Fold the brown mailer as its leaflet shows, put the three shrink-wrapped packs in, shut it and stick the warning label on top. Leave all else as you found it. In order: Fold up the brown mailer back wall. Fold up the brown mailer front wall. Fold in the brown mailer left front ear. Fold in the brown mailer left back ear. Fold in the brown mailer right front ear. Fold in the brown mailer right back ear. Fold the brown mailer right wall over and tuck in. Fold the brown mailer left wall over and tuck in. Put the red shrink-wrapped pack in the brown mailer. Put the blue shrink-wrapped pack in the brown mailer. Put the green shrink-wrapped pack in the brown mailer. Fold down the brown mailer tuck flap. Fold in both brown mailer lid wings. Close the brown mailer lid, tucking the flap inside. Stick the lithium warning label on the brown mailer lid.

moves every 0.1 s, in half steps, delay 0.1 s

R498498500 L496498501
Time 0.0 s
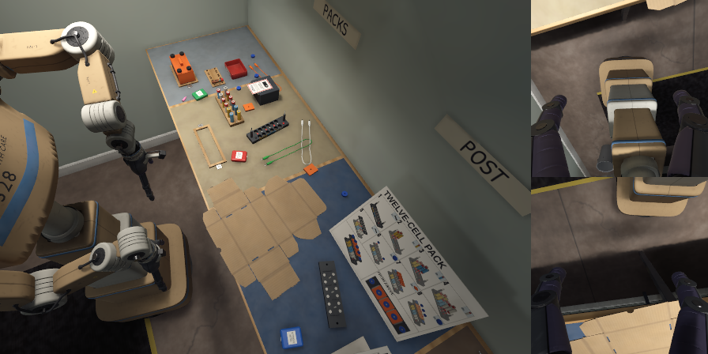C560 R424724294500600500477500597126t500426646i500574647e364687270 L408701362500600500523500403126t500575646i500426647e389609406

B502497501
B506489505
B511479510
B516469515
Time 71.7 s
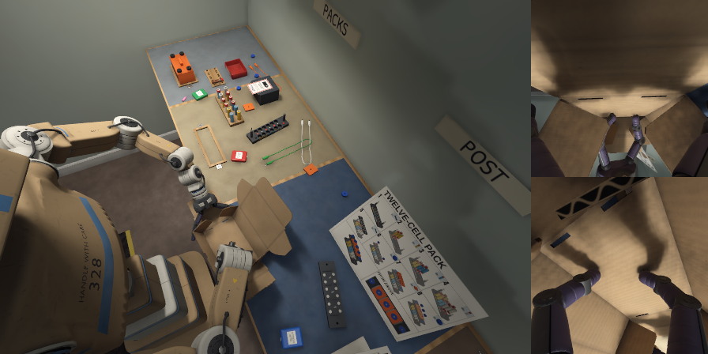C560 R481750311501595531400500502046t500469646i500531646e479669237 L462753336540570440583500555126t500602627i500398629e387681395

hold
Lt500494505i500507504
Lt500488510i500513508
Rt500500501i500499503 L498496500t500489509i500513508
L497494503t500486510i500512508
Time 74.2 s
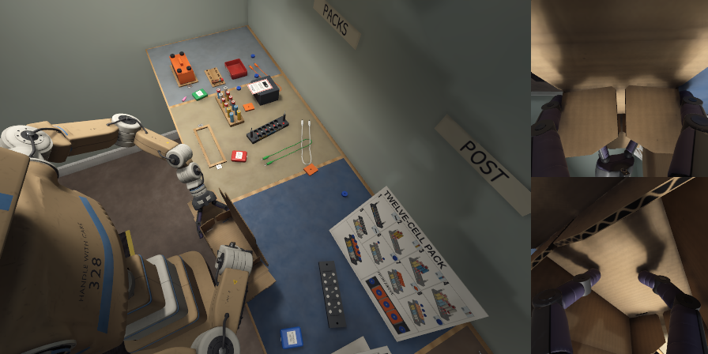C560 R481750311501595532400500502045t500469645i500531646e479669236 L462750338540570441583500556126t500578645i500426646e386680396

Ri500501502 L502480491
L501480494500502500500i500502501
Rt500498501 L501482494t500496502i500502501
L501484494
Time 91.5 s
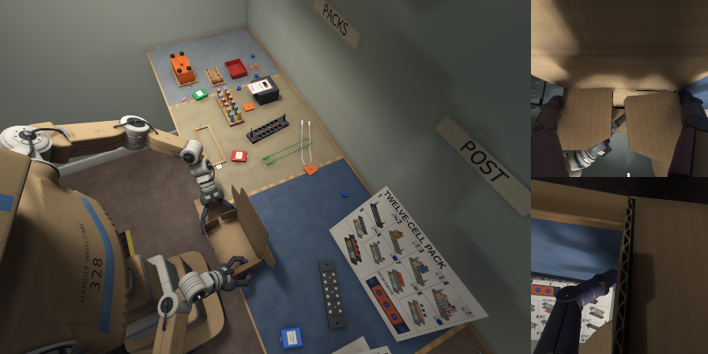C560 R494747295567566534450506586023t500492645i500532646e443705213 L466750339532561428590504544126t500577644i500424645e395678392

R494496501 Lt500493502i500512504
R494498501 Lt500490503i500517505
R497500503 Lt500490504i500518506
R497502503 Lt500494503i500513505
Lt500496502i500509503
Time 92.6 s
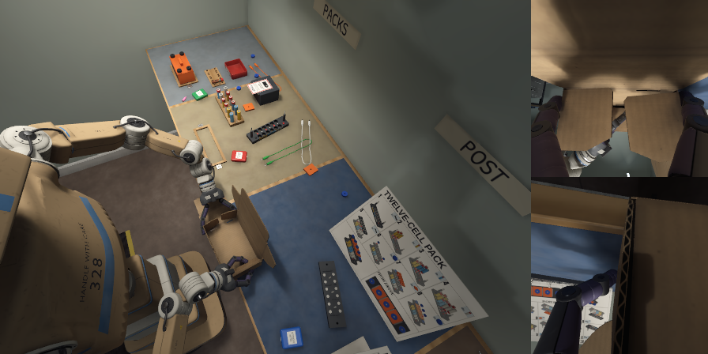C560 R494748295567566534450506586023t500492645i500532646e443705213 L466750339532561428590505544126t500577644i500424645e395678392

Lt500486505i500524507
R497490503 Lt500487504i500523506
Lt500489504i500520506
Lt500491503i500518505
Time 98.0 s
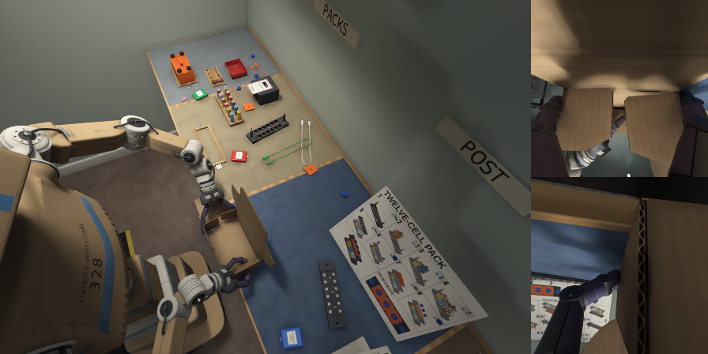C560 R494746294567565536449505586024t500496644i500536650e443705211 L466750339531561428590505543126t500577644i500424645e395677392

hold
Li500506502
Li500507503
Lt500495502i500510504
Lt500493503i500513505
Li500512504
Lt500490504i500518506
R498500500500502502500 Lt500489504i500521506
R498500500505502503500
R498498500507502502500
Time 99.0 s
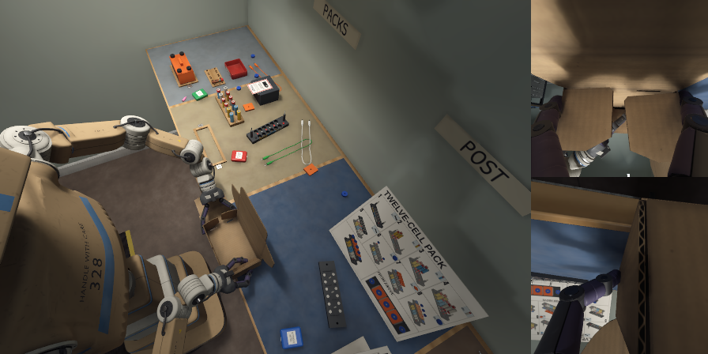C560 R494746294566566536449504586024t500496644i500537651e443705210 L466750339532561428590505543126t500577645i500424645e395677392

R498498500509502504500 Li500519506
R498498500512502505500 Lt500491503i500516505
R498498500512502505500 Lt500494502i500512504
R498498500509500504500 Lt500496502i500510504
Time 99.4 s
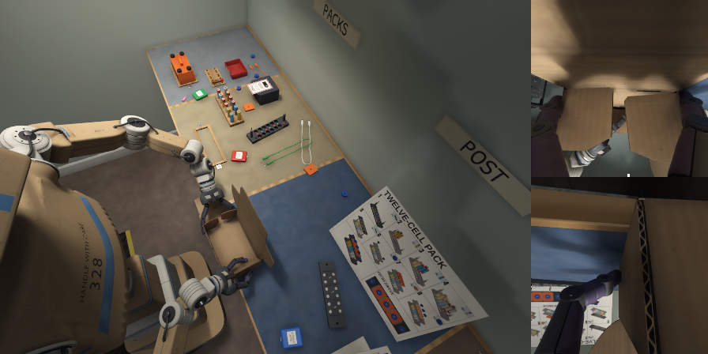C560 R494747294564565541450496586024t500497644i500537652e441705206 L466750339532561428590505543126t500577645i500425645e395677392

R496496501507500502500 Lt500497502i500507503
R496496501 Lt500498501i500506502
Li500505502
Lt500495502i500510504
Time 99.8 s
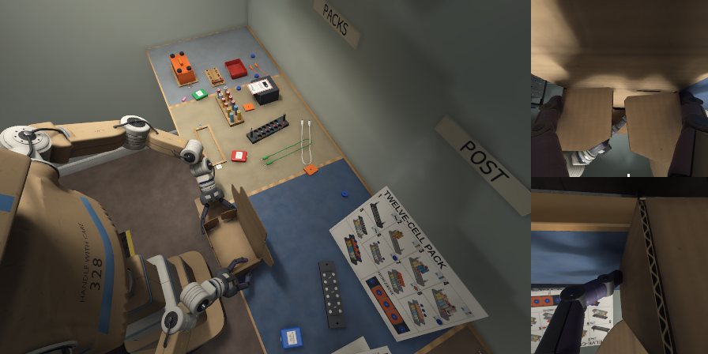C560 R494746293562565544450490586023t500498643i500538652e440705204 L466750339532562428590505543126t500578644i500424645e395677392

Lt500490504i500516505
Lt500484506i500525507
hold
Lt500487505i500520506
Lt500491503i500514505
Rt500518489i500478498 Lt500495502i500509503
Rt500507496i500492500 Lt500497501i500507502
Rt500499500i500501500 Lt500493503i500512504
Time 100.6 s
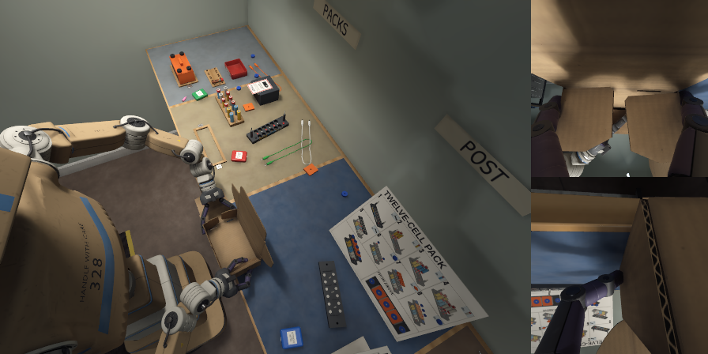C560 R494747293562565544449490586023t500499643i500538652e440705204 L466750339532561428590505544126t500578644i500424645e395678392

Rt500503499i500509497 Lt500488504i500520506
Rt500517490i500485495 Lt500489504i500517505
Rt500528480i500460488 Lt500492503i500512504
Rt500527481i500459489 Lt500497502i500507503
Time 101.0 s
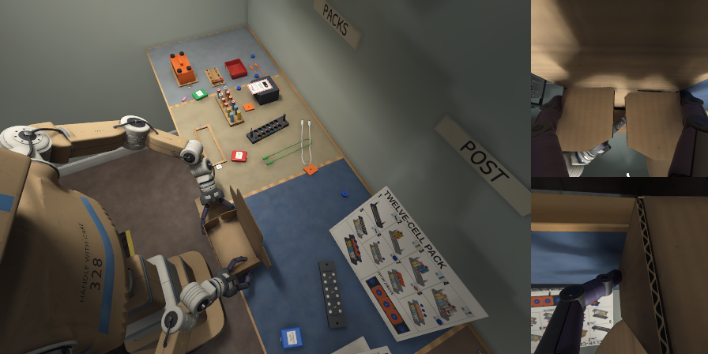C560 R494747293562565544450490586027t500497644i500541650e440705204 L466750339532561428590505544126t500576645i500426646e395678392

R491498506496500501500t500524486i500470486 Lt500499501i500506503
R487498507491500504500t500518491i500488493 Li500505502
R486500510487498505500t500513495i500498497 Li500507503
R486502512484498504500t500507498i500506499 Lt500494502i500513505
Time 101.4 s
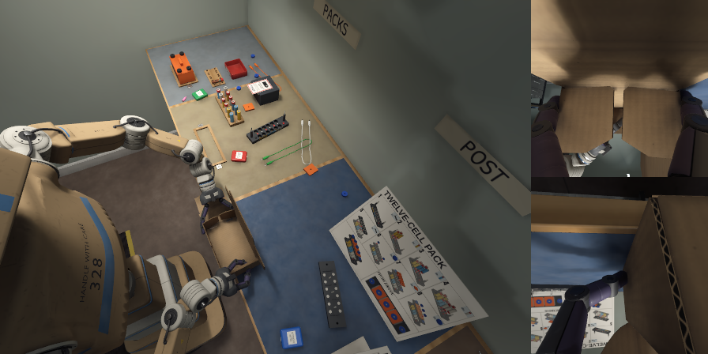C560 R494747293562567540451493587003t500504642i500523646e441705206 L466750339532562428590505544126t500577645i500423645e394678392

R484502512483498504500t500504499i500509500 Lt500490504i500522507
R484500510481498507500t500504498i500511501 Lt500486505i500529508
R484502510483498506500t500504498i500508501 Lt500486505i500530508
R487504507486498503500t500505498i500505501
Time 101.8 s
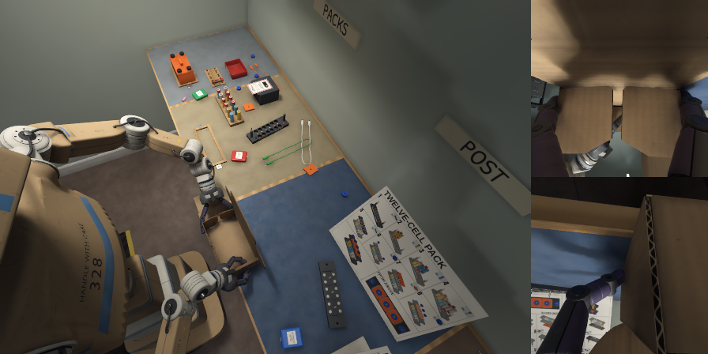C560 R493748294560574532451503587017t500499646i500533646e445705212 L465750339532561428590505544126t500576645i500424645e395677392

R489502505t500505498i500504500 Lt500491503i500520506
Lt500494502i500514505
Rt500506498i500502500 Lt500497501i500511504
Ri500502500 Lt500498501i500508503
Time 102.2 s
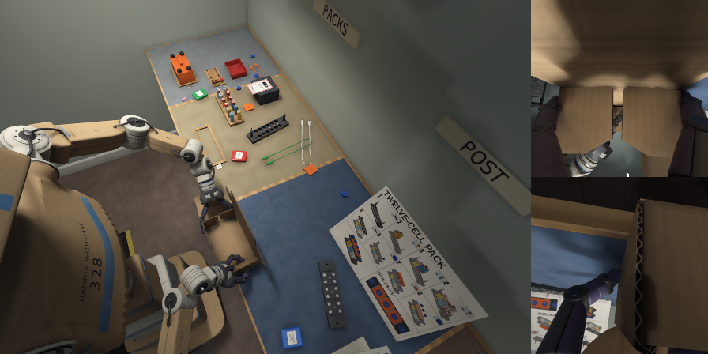C560 R492748295559576528450507586027t500496647i500539647e447704215 L465750339531561428590506544126t500576645i500424645e395677392

Rt500506498 Li500510504
Rt500515492i500489499 Lt500493503i500516506
Rt500526484i500469494 Lt500490504i500521507
Rt500536474i500453484 Lt500490504i500522507
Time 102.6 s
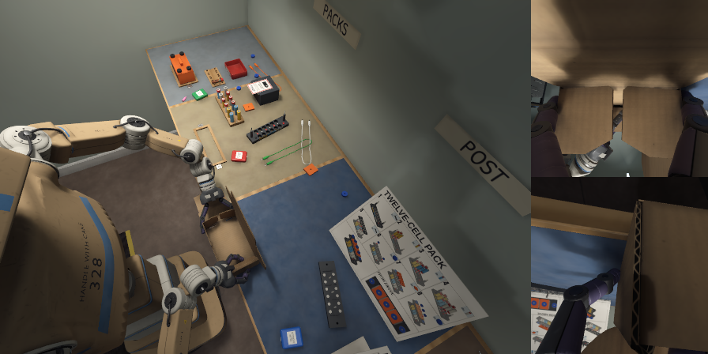C560 R491748295559576528450507586029t500495648i500540647e447704216 L465750339531561428590505543126t500577645i500424645e395677392

Rt500536471i500461484 Lt500491503i500519506
Rt500533472i500476491 Lt500493503i500518506
R489496507500498502500 Lt500491504i500522507
Rt500531474 Lt500492503i500520507
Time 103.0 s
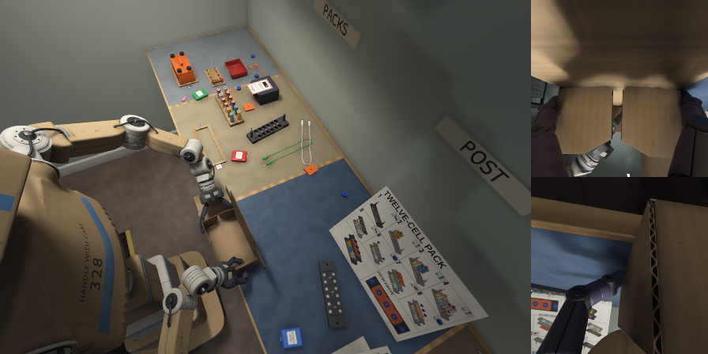C560 R492749294559576527451508587003t500502644i500521644e447704215 L465750340531562428590505543126t500575645i500424645e395677392

Rt500532473 Lt500492503i500520506
Rt500533472i500476491 Lt500488504i500527507
Lt500494502i500514505
L503494489t500501500i500499500
L502492489t500503499i500497499
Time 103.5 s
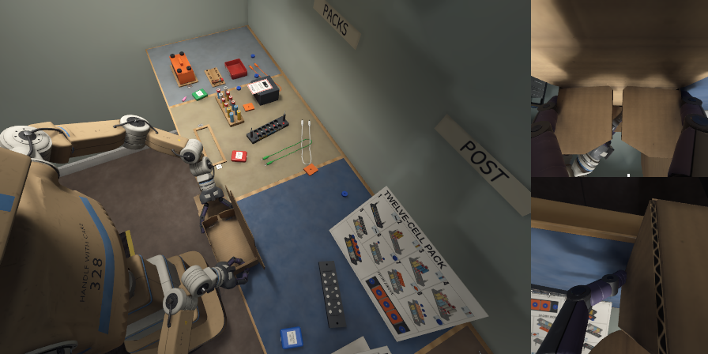C560 R492749294558577527450507587003t500503644i500522644e447704215 L465750340531562428590505543126t500575645i500423644e395677392

Rt500533471i500476492 L500492492t500505497i500497498
L500492498502498500500t500512492i500494495
Rt500530472i500472491 L495490503t500512491i500494495
Ri500469490 L483484516506498499500t500510493i500493495
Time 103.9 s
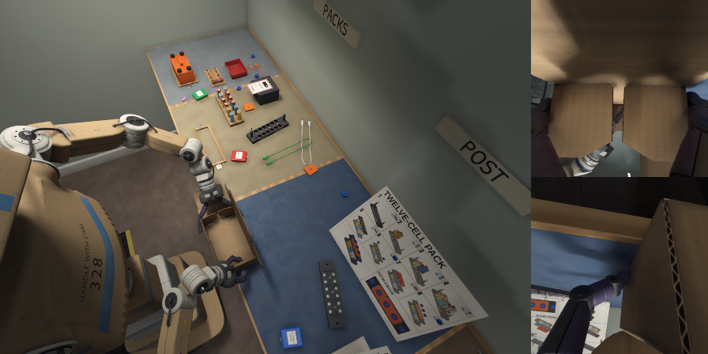C560 R491749295558577528450507586003t500507642i500526645e447704216 L465749340532562428590504543126t500586639i500414639e394677393

Rt500526476i500471491 L469476534512496499500t500503498i500498499
Rt500526475i500470491 L462468548515496501500t500499501i500501501
Rt500528473i500468489 L461462561511498502500t500497503
Rt500525477i500476494 L466458562506500501500
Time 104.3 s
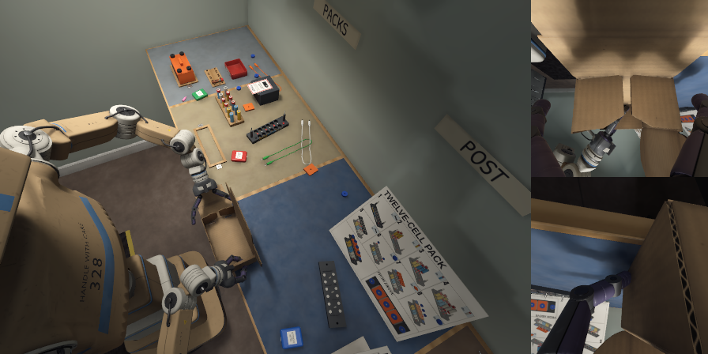C560 R491749295558577528449507586003t500507642i500527645e446704216 L460745347534567433589501546126t500591635i500411637e386674401

Rt500524478i500478495 L469456557504502501500
Rt500526475i500473492 L473456531
R500498498t500522480i500479495 L471458501500500502500
Rt500520483i500480496 L467462481
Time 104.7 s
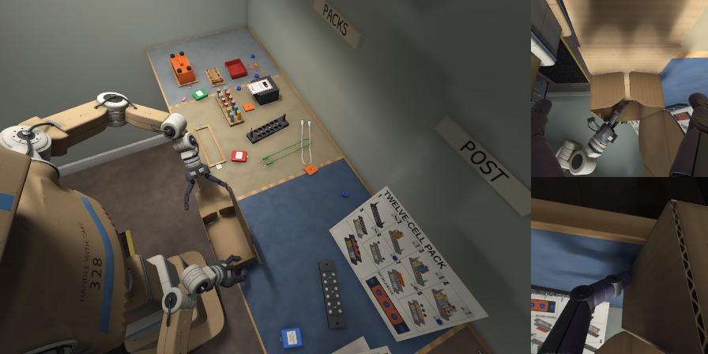C560 R491749295558577528450507586003t500508641i500528645e446704216 L452735359533569436589500546126t500589638i500412638e378667408

Rt500522480i500475494 L465470474
Rt500524477i500469491 L472478476
Rt500522480i500474493
Rt500524477i500469490 L497496497
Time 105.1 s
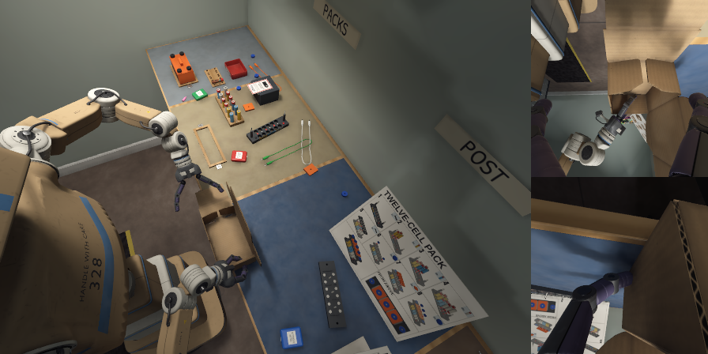C560 R491749295558577528450507586003t500509641i500528646e446704216 L446730354533570436589500546126t500589638i500412638e372665411

Rt500526473i500464487
hold
Lt500490506i500508506
Rt500526474 Lt500496503i500521509
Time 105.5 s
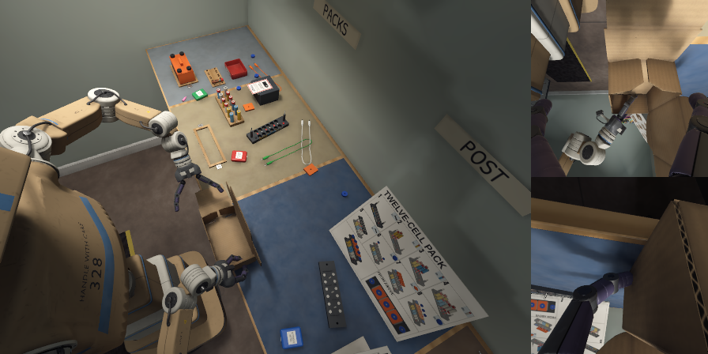C560 R491749295558577528450507586002t500509641i500528646e446704216 L446730354533570436589500546126t500588638i500412638e371665411

Lt500490506i500521509
Lt500486507i500521507
Li500522505
Lt500486506i500522504
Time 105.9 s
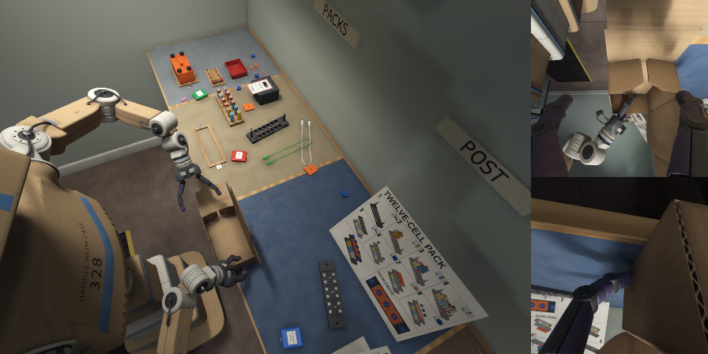C560 R491749295558577528450507586002t500509641i500528646e446704216 L446730354533570436589500546121t500574646i500436648e371665411

Rt500527473i500465488 Lt500486505i500522502
Lt500485504i500522500
Lt500485504i500522499
Lt500485503i500520498
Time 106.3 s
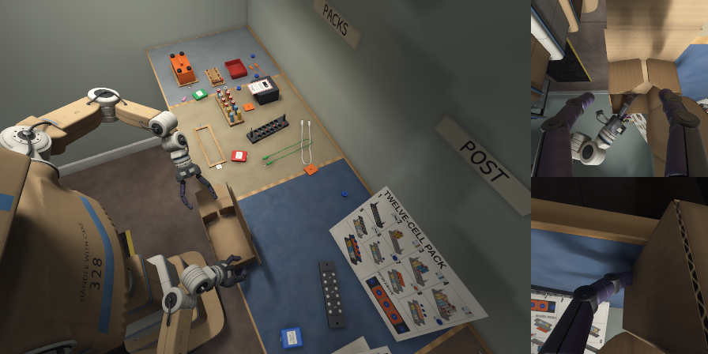C560 R491749295558577528450507586002t500510641i500529646e446704216 L446730354533570436589500546075t500556653i500464651e371665411

Lt500485502i500518498
Lt500485501i500517497
Lt500484500i500514497
L505492488502496501500t500465491i500510498
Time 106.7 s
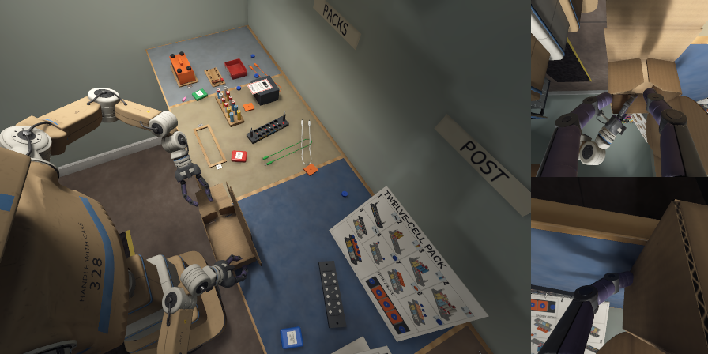C560 R491749295558577528450507586002t500510641i500529646e446704216 L446730354533570436589500546034t500537655i500486648e371665411

R500498498500498498500 L516484473505486503500i500507499
R500500498500496498500 L527476458505478503500t500479491i500503498
R499500496500496500500 L535472448507474502500t500486493i500512494
R497500497500496500500 L540476443507476502500t500481489i500524486
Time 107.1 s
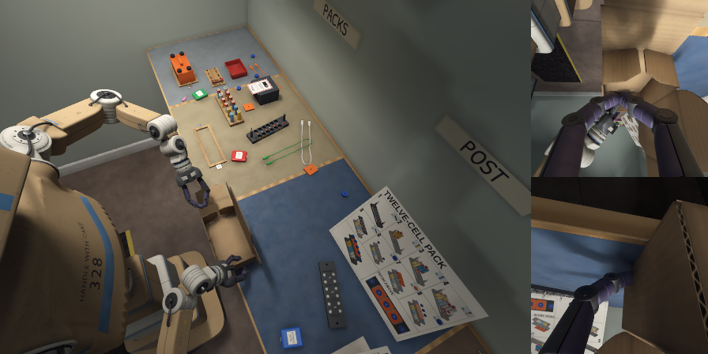C560 R491749296558576529448507585002t500510641i500529646e446704215 L451727348538572442583501556000t500506647i500492646e374666410

R500498498500496500500 L545482438505478503500t500488494i500515493
R500498498500496500500 L548488433505482503500t500496498i500505498
Rt500526472i500463487 L552492428505486503500t500498499i500502499
L555494423502488501500t500498499
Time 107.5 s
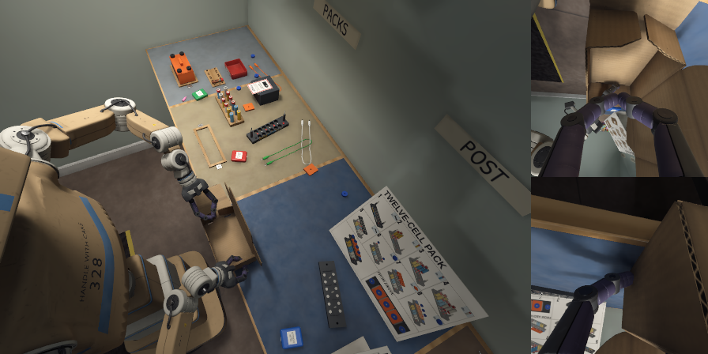C560 R491749296557577530446507584002t500510641i500529646e444705214 L462724335545575451574500568000t500505646i500492646e385669404

L552496426502490501500t500498498
L549496430502490501500
L548498433502492501500
L545502438500494500500
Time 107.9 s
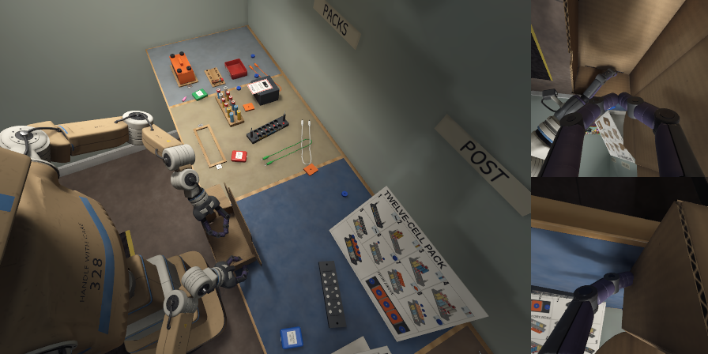C560 R491749295557577530446507584002t500510641i500529646e444705214 L474724320547577456568500573000t500506645i500492646e401671392

L544506444500494498500
L541510447
L537512450502496500500
L533512457500496500500
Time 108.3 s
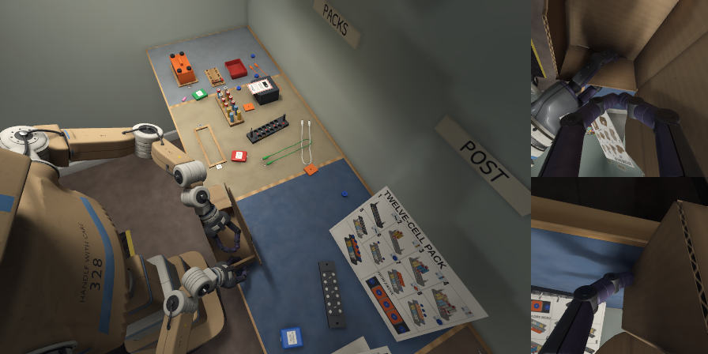C560 R491749295556577530446507584002t500510641i500529646e444705214 L484726308548577457566500575000t500506645i500492646e411671379

L525508467500496498500
L514504480
L504500491
hold
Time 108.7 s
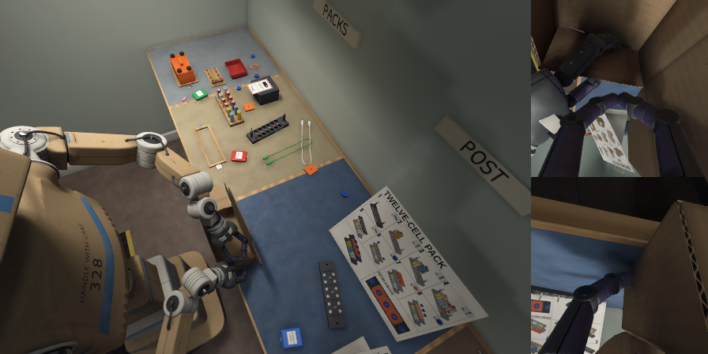C560 R491749295556577530446507584002t500510641i500529646e444705214 L489728302549577459564500576000t500506645i500492646e415672370

hold
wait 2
L496498501
L497498503
hold
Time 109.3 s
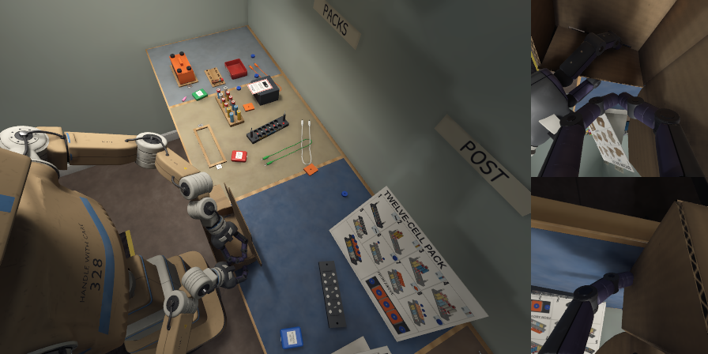C560 R491749295556577530446507584002t500510640i500529646e444705214 L489728302549576459564500577000t500506645i500492646e415672370

hold
hold
L498506499t500498499
L497516497
R498498500 L496518499
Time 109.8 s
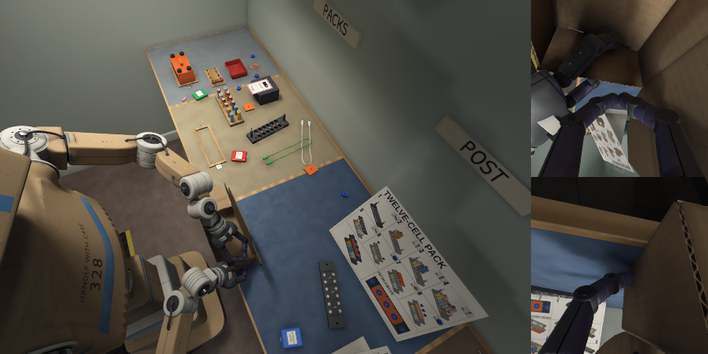C560 R491749295556577530446507584002t500510641i500529646e444705214 L489729302549576459564500577000t500506645i500492646e415672370

R498500500 L496518501
L495516503
L493516506i500502499
L494522508t500485493i500519490
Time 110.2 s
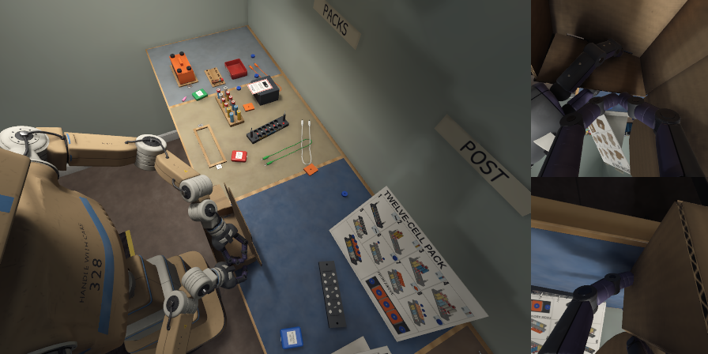C560 R491749295557577530446507584002t500510641i500529646e444705214 L489732302550576458564500577000t500506645i500493645e414674370

L494524508t500474484i500534477
L494524508t500468478i500543467
hold
hold
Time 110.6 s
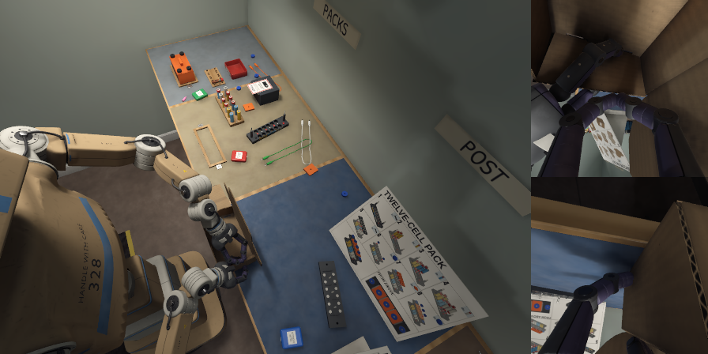C560 R491749295557577530446506584002t500510640i500529646e444705214 L489732302551575457564500577000t500502644i500492645e414674370

Rt500515488i500481496 Lt500472480
Rt500500499i500499500
R498498500t500498500i500502500
Rt500496500i500504500
Rt500484502i500510500
